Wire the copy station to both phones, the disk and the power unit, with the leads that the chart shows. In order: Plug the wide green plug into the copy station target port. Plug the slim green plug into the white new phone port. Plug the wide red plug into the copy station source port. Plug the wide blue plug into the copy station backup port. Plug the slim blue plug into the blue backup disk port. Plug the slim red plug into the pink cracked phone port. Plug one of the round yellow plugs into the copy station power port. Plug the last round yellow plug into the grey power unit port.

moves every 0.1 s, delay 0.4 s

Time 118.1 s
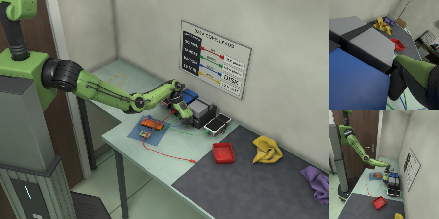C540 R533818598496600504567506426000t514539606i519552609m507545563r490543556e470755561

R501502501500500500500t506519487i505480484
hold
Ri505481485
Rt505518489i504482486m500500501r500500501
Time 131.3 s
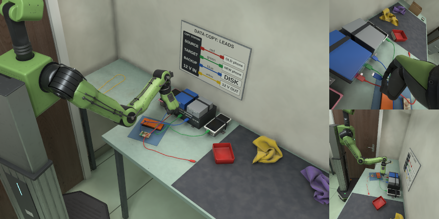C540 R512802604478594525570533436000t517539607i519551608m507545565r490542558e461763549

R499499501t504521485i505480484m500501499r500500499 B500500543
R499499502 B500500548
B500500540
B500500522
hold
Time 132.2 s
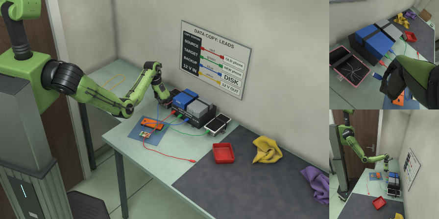C540 R499802624475594521578533447000t518539607i519552608m507545563r490543556e457763563

R508500486497504499500
R516500472495509497500
R522501462493512496500
R523501461493513496500
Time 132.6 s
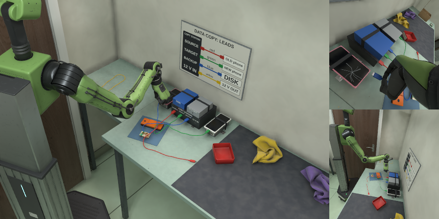C540 R500802624475594522577533446000t518539607i519552608m507545563r490543556e457763563

R520501465493511497500
R515500473494509497500
R508500483
hold
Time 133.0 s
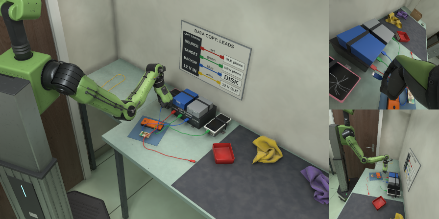C540 R507803612481597517571526434000t518539607i519552608m507545563r490543556e462763556

hold
hold
hold
hold
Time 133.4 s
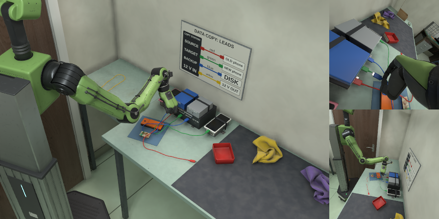C540 R512803603486598513564519426000t518539607i519552608m507545563r490543556e464762552

hold
R501500501
R502500503500500501500
R503500505500499501500
R503500506500499502500
R503500506500499502500
R503500506
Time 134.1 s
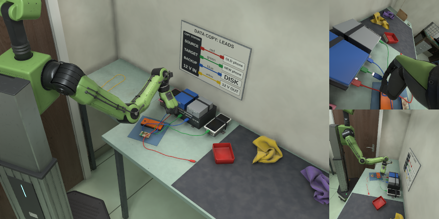C540 R513803603486598513564519426000t518539607i519552608m507545563r490543556e464762553

R502501505500499501500
R503500505501499501500
R504500505
R504500504
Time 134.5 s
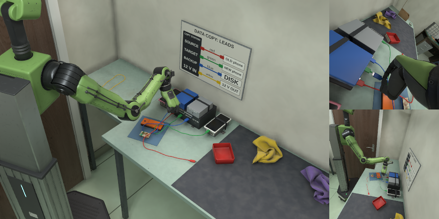C540 R514803605483598512565521427000t518539607i519552608m507545563r490543556e465760556

R504500504500500501500
R504499504
R504499505501500500500
R504500505501500500500
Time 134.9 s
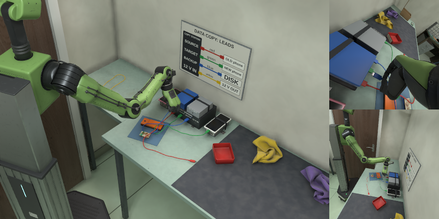C540 R515803607482597513565522428000t518539607i519552608m507545563r490543556e465759558

R504500504
R504500504501500501500
R505500505
R506499506
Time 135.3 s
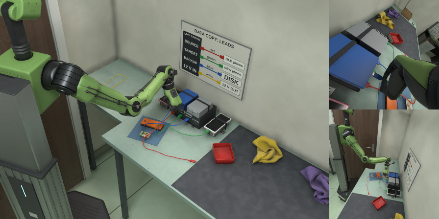C540 R517803609481597514565524428000t518539607i519552608m507545563r490543556e466757560

R507499507
R506499508502499500500
R506499508
hold
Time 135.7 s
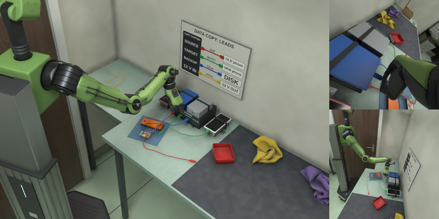C540 R518803610479597515565525428000t517539607i519552608m507545563r490543556e467755562

R501500501500500500500
hold
hold
hold
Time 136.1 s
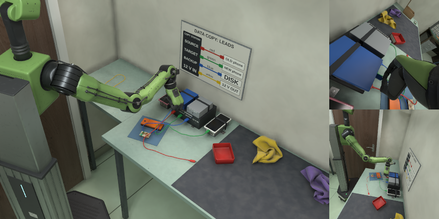C540 R518803611479597515565526428000t517540607i519552609m507545563r490543556e467754563

R501499502
hold
R501501501500500500500
hold
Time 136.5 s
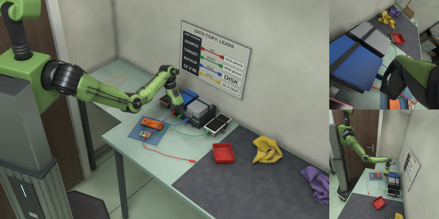C540 R518803611479597515565525428000t517540607i519552609m507545563r490543556e467755563

hold
hold
Rt504521485i505480484
Rt502514490i503488489m499499503r500499502
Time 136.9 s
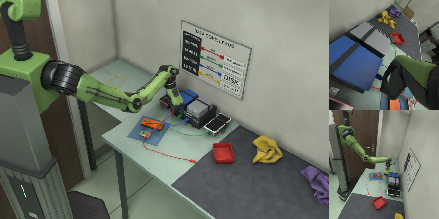C540 R518804611479597515564525428000t517540607i519552609m507545563r490543556e467755563

Rt501501497i501501497m500497505r500499505
Rt500493501i499510499m499500507r500498509
Rt500491502i498510500m500500505r500498508
Rt500490502i498510501m500500506r500499505
Rt500496500i499503501
Rt500500499r500500501
Ri500499500m500500502
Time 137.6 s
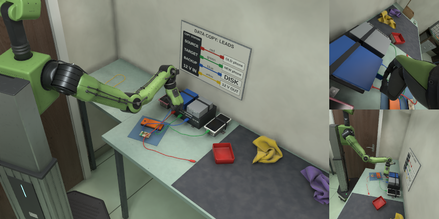C540 R518804611479597515565525428000t517537606i519557607m506544568r490541563e467755563

hold
hold
hold
R499490494499500499500t500499500i500501500
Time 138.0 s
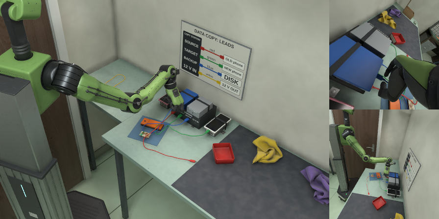C540 R518804611479597515565525428006t517531607i518563608m507543574r490540566e467755563

R500481486498500497500
R508486474496501495500
R515497466495502494500
R519504465495503494500
R518505472497502494500
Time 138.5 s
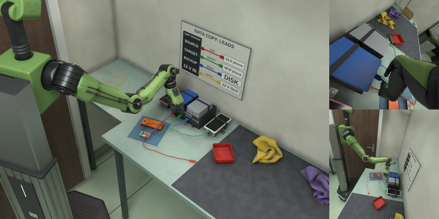C540 R519800609481597513565523428007t517531607i518563608m507543574r490540566e467756560

R511504483498501496500
hold
hold
hold
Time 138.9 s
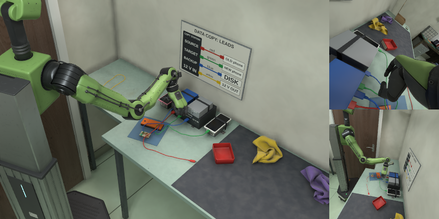C540 R526800595490599508564513425007t517531607i518564608m507543574r490540566e470757551

B500500495
B500500481
R500500499 B500500462
R501500498 B500500447
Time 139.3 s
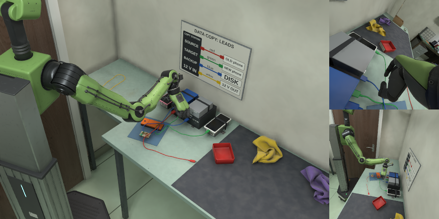C540 R527801594491599508564511424007t517531607i518564608m507543574r490540566e471757549

B500500442
B500500446
B500500460
B500500479
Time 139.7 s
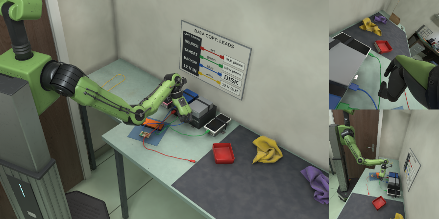C540 R532801578492599508557511419007t517531607i518564608m507543574r490540566e472757539

hold
R499499502
hold
hold
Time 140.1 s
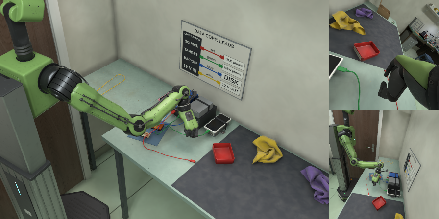C540 R537801558493599509547511413007t517531607i518564608m507543574r490540566e473757527

R500500499
hold
hold
R504506495500507498500
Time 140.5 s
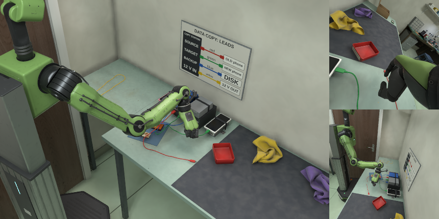C540 R537800559493599509547512413007t517531607i518564608m507543574r490540566e473757527

R507512488501515496500
R505514482500522494500
R501512479499525492500
R502511475498528493500
R504511473497529494500
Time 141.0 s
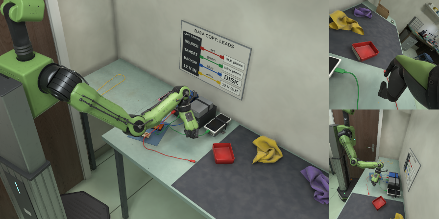C540 R538802557495599510542511410007t517531607i518564608m507543574r490540566e473757527

R498518474496527496500
R487527477495523497500
R481527483495517497500
R481521488496512497500
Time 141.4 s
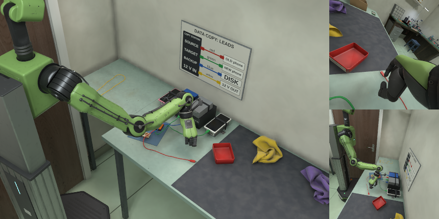C540 R540807548508599508507507401007t517531607i518564608m507543574r490540566e475755527

R487512493497506498500
R495504498499502499500
hold
hold
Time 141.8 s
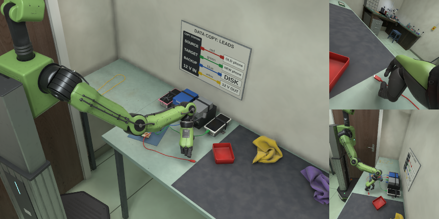C540 R536817540514599498478501403007t517531607i518564608m507543574r490540566e472758527

R500500500
hold
hold
hold
